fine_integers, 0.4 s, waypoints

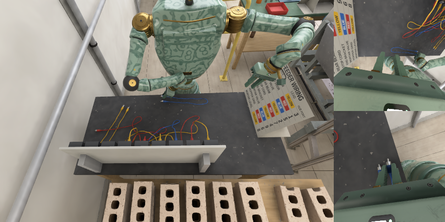R 216 -164 32, -5 -52 -85, -99 10 0, 13. L 373 293 313, -1 -34 -94, -5 -94 34, 26. Base. Camera 893 -74 969, -51 -6 -86, 0 100 -7
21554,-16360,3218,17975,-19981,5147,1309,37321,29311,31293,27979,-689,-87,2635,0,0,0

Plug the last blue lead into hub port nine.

23906,-17936,9627,13491,-23185,3536,38,37318,29342,31293,27981,-687,-85,2635,-5,-5,0
